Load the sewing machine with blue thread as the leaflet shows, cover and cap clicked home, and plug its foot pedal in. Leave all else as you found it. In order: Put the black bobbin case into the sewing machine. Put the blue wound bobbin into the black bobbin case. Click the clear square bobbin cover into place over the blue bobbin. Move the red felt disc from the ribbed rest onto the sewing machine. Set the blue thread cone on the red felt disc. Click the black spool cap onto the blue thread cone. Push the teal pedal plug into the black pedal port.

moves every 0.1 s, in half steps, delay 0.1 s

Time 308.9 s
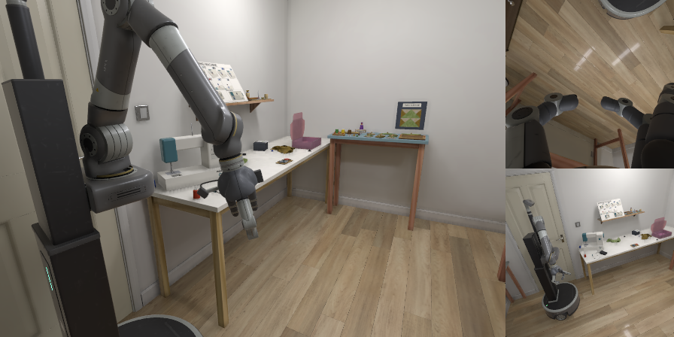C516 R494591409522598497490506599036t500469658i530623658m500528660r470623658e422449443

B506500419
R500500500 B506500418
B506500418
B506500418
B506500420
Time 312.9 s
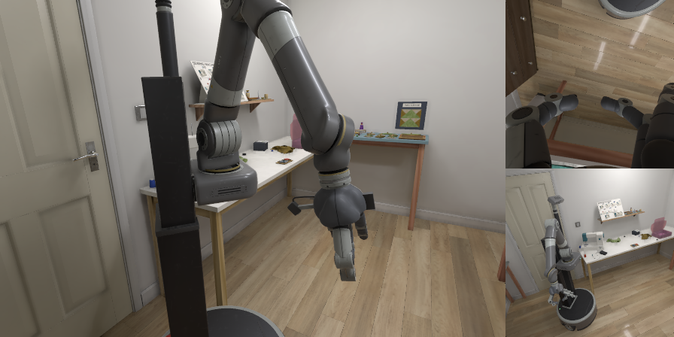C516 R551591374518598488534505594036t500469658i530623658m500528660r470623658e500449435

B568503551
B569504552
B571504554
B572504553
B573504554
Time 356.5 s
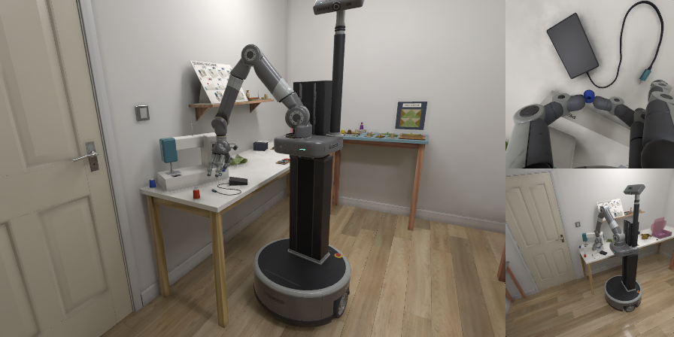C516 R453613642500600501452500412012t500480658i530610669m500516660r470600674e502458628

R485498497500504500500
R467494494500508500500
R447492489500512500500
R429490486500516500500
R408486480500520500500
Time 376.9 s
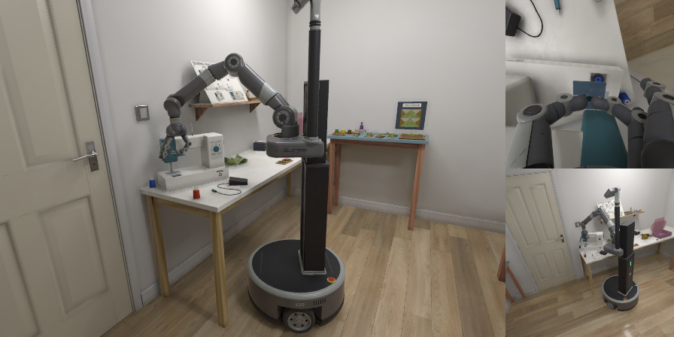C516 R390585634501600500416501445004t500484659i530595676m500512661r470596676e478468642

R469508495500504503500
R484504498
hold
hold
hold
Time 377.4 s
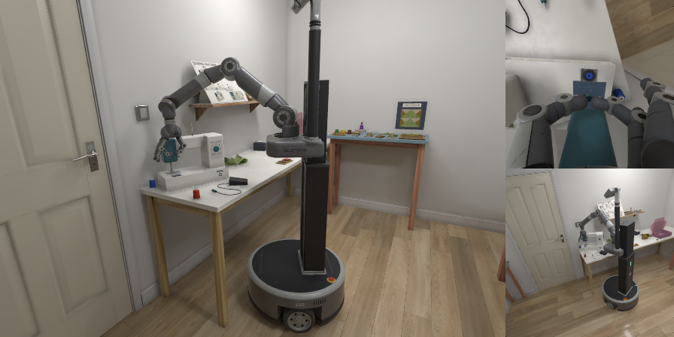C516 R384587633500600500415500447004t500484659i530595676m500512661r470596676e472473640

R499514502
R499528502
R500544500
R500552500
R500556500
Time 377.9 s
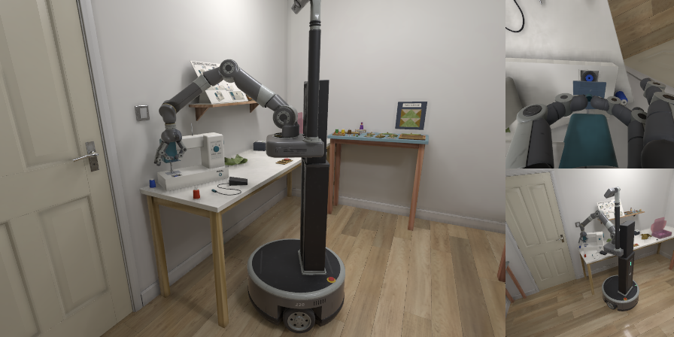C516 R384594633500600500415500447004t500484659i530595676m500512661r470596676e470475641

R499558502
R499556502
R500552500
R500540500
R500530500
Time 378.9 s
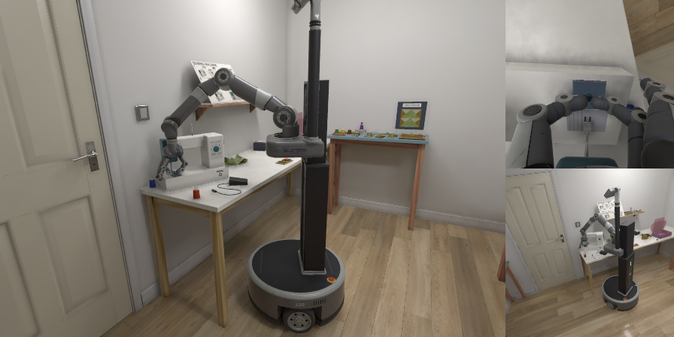C516 R384614634500600500415500447004t500484659i530595676m500512661r470596676e463486642

R500510500
R501510498
R501512498
R501516498498500499500
R503518500
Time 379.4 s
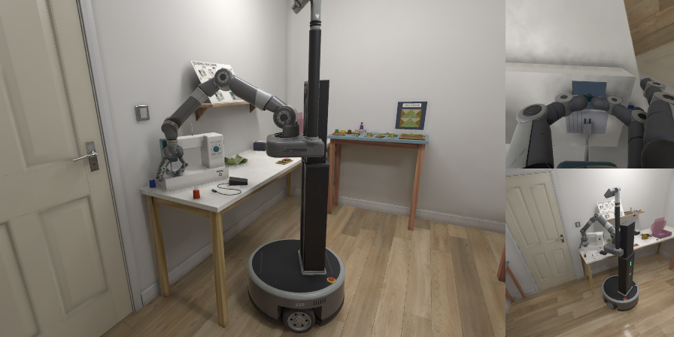C516 R384615634499600500415500447004t500484658i530595676m500512660r470596676e463486642

hold
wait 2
R501510498t500506497i500499500m500490496
R501506498t500502499m500496499
R501500498t500499500i500501500m500501500
R501496498t500498500i500501500m500502500
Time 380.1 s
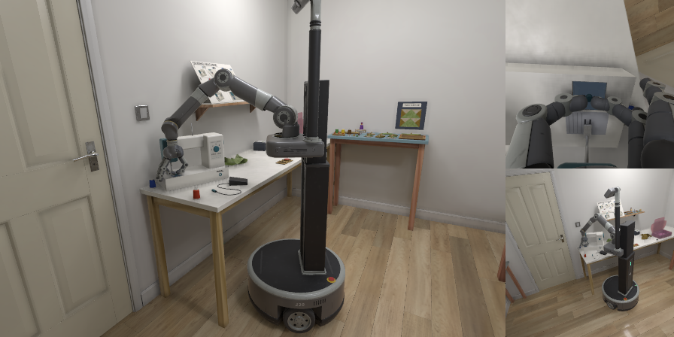C516 R384615634500600500415499447005t500484658i530595676m500512660r470596676e463487642

R501494498t500496500m500504500
Rt500496500i500501499m500506500r500502499
Ri500515492r500515492
Rt500498500i500519489r500520488
R500498500t500497500i500519488m500504500r500520487
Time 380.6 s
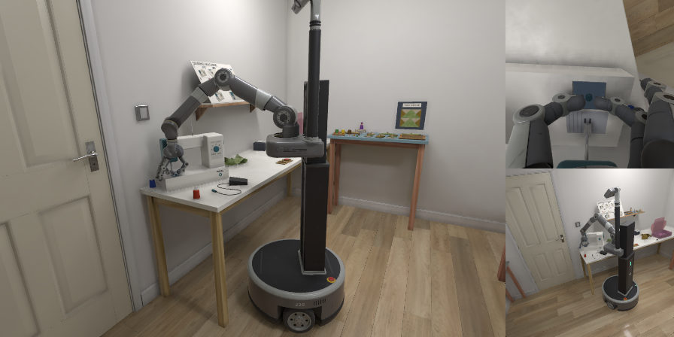C516 R384615633500600500415500447013t500480658i530599674m500517660r470599675e463486642

R502484501500502500500t500489500i500515489m500511500r500515488
R507464500t500484500i500511491m500516500r500510492
R524442500500504500500i500508494r500507494
R545426503500510500500
R570418506500514500500i500502498
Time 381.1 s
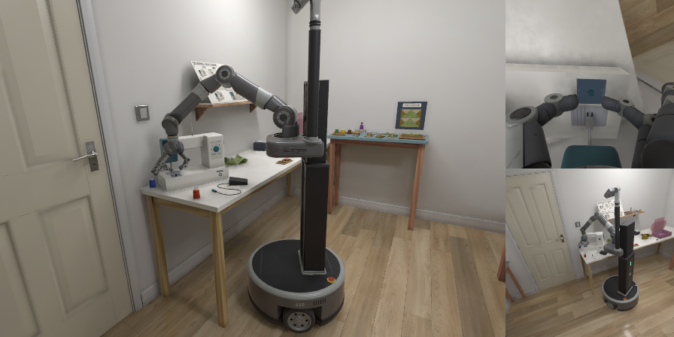C516 R387607633500600500414500449040t500468658i530622659m500531660r470623659e467480642

R589416507500518500500
R599416510498520499500
R603418515500522497500
R601422524500526497500
R601424531500528497500
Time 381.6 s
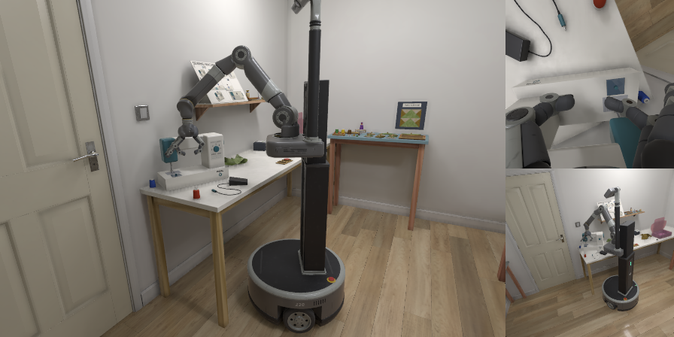C516 R410585636498600500407498464048t500463657i530624657m500534660r470624657e491457639

R599426540500528497500
R599430547500530497500
R601436555500534497500
R601444561500536497500
R603456569500538497500
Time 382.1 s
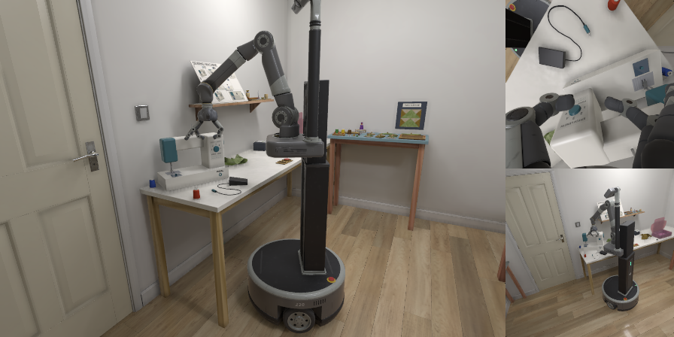C516 R435567645498600500401498488048t500463657i530624657m500534660r470624657e521442631

R602468574500540497500
R602478581500544497500
R601486583500546497500
R600498587501546498500
R599508589501546498500
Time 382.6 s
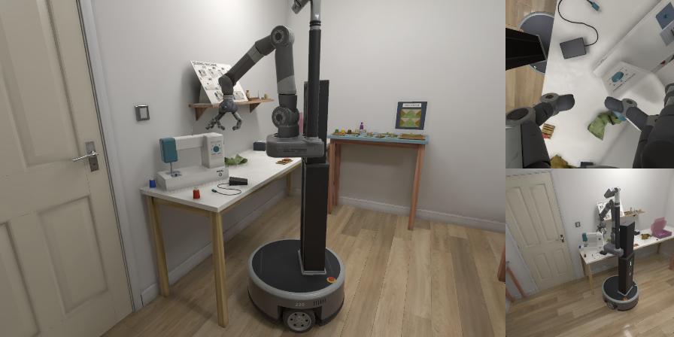C516 R465557667498600500405498531048t500463657i530624657m500534660r470624657e541439622

R596520589501546498500
R593530590501546498500
R590536590501546498500
R590538590501548498500
R590542590501548498500
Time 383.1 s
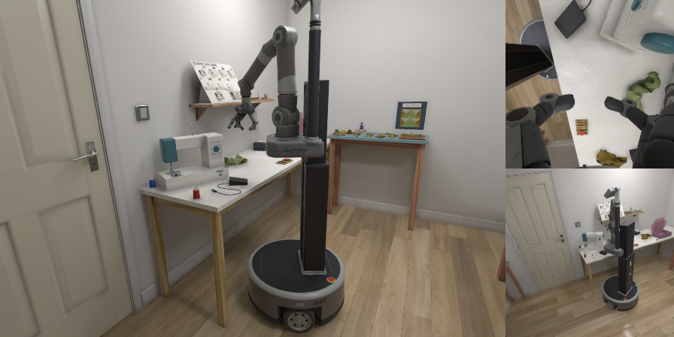C516 R491562690497600501427498568048t500463657i530624657m500534660r470624657e542439623

R588546591501546498500
R586550589502546497500
R584554588504546498500
R583558587503546500500e479520586
R582558589503546500500e485526595
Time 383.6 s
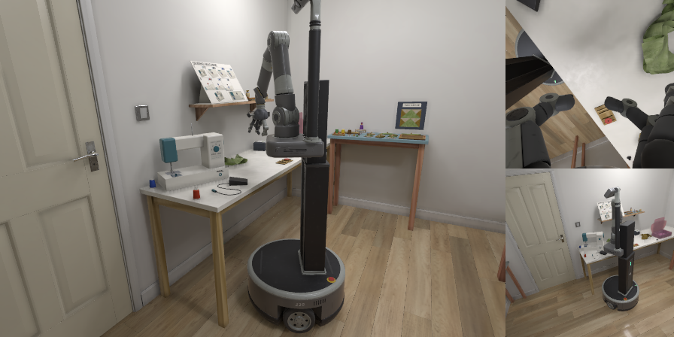C516 R515575714499600501463498593048t500463657i530624657m500534660r470624657e535441641

R583558590501544498500
R582560589501544498500
R580562587504544498500
R580562587504546498500
R580564587503546500500
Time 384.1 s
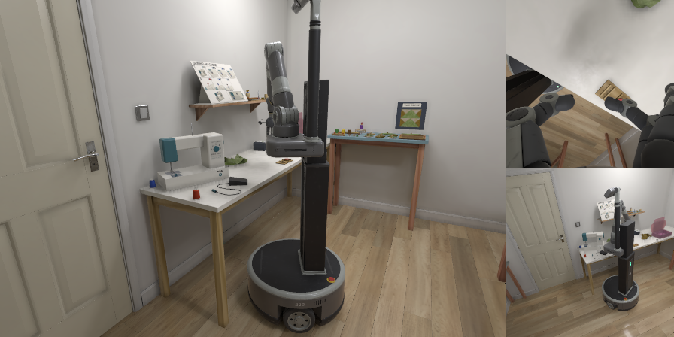C516 R535590735500600501501499600048t500463657i530624657m500534660r470624657e532451667

R579564585503544500500
R571560579504540498500
R564554571504536498500
R554544559503530500500
R545536547503524500500
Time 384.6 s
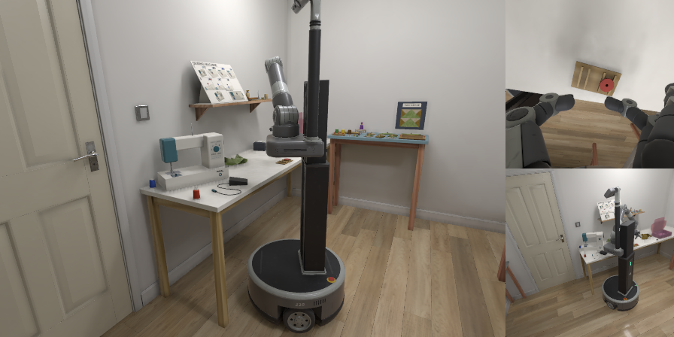C516 R557607759501600502543498590048t500463657i530624657m500534660r470624657e534469691

R531526535504516498500
R521518522503512500500
R509508511
hold
R500500500
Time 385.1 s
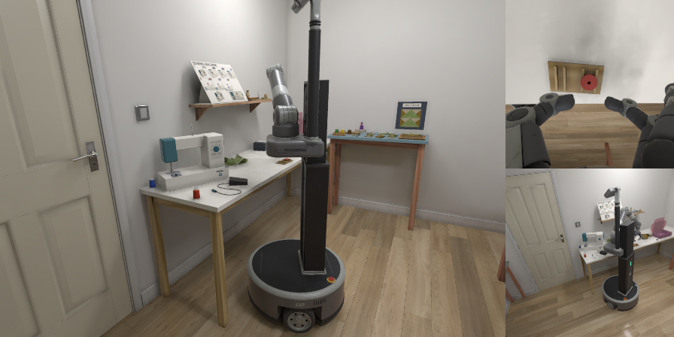C516 R564614767501600502556497583048t500463657i530624657m500534660r470624657e537477698

hold
R500504500
R500516500
R500530500
R502548501
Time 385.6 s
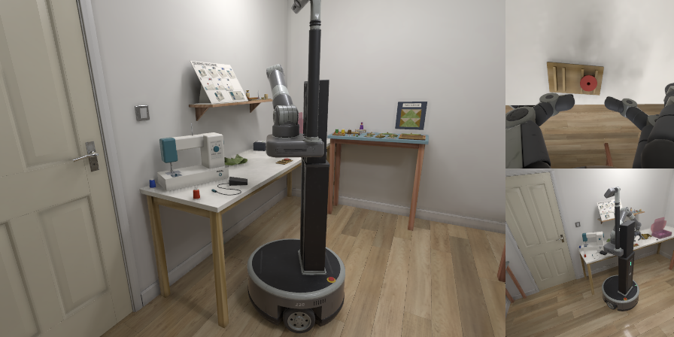C516 R564615767502600503556497583048t500463657i530624657m500534660r470624657e537478699

R502560501501500498500
R500558500
R497546500
R500532500
R500522500
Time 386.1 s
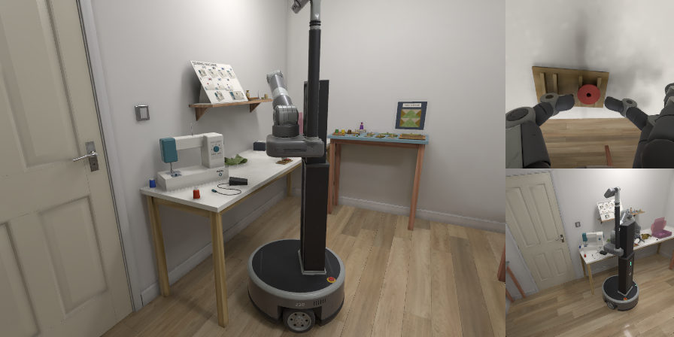C516 R564629767502600503556496583048t500463657i530624657m500534660r470624657e538486705

R500512500
hold
hold
Rt500503500m500496500
Rt500504500m500495500
hold
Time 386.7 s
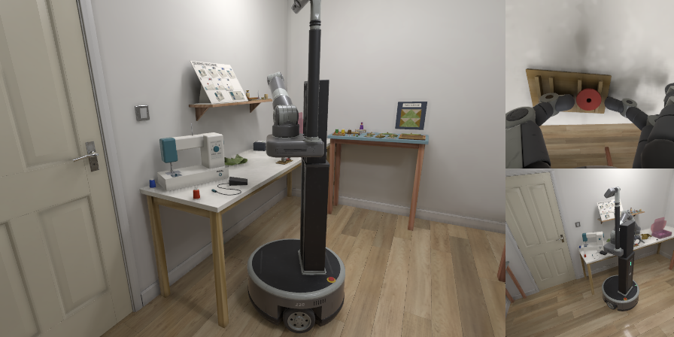C516 R564632768502600503556496583047t500464657i530624657m500534660r470624657e538488706

hold
Rt500503500i500499501
Rt500503500i500497503m500499500r500496503
Ri500496504r500494505
R502504501i500495505r500494505
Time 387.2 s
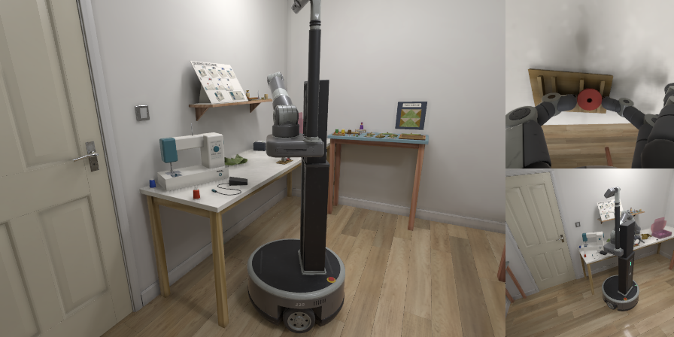C516 R564632767502600503556497583039t500467657i530624658m500530660r470624658e538488706

R502506501t500502500i500494505m500499500r500495504
Ri500497502
R501506498i500499500
Ri500499501
Ri500498501r500499501
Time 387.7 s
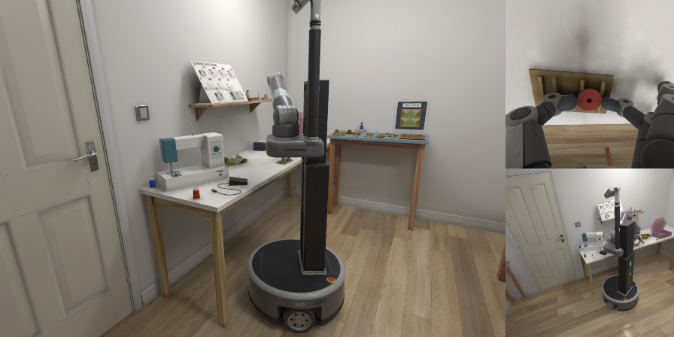C516 R564632767502600503556497583038t500467658i530617663m500529660r470617663e538489706

Rt500502500
Ri500498501
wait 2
R503504500
hold
R500502500
R500500500
Rt500502500
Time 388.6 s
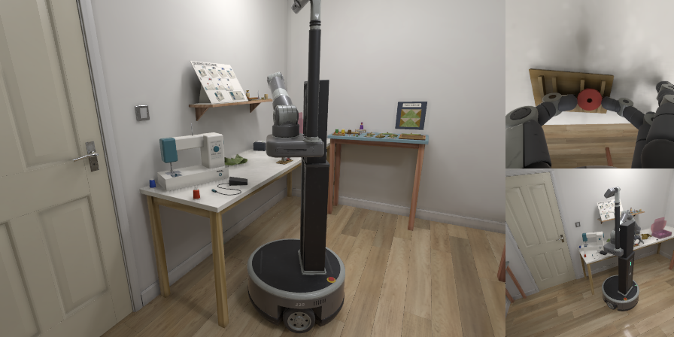C516 R564632767502600503556497583038t500468658i530615664m500529660r470616664e538488706

R503498500
R501496498m500499500
R500496500
R500492500i500502499r500501499
R500490500i500503498r500503498
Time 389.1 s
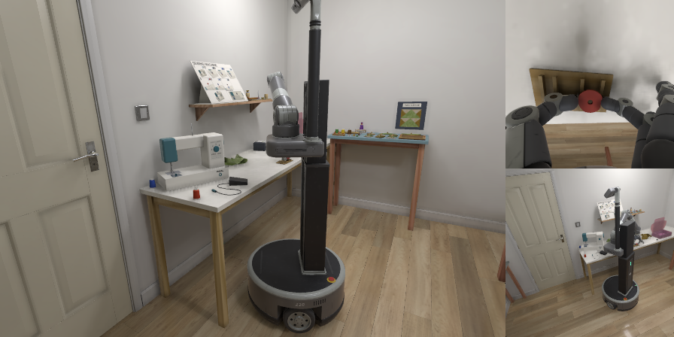C516 R564632767502600503556496583036t500469658i530615664m500529660r470616664e538488705

R500486500i500504497r500504497
R500486500
R500490500i500503498r500502498
Ri500502498r500502498
Rr500502498
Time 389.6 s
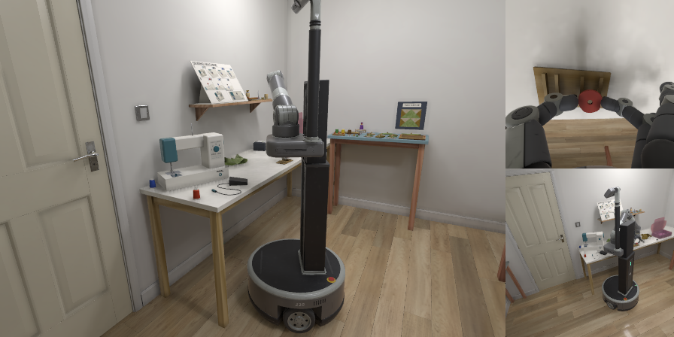C516 R565628767502600503556496583035t500469658i530620661m500528660r470620661e538486704

Ri500501499
R498498499
R496484495500496500500r500501499
R490468490500492500500
R475452477500484500500
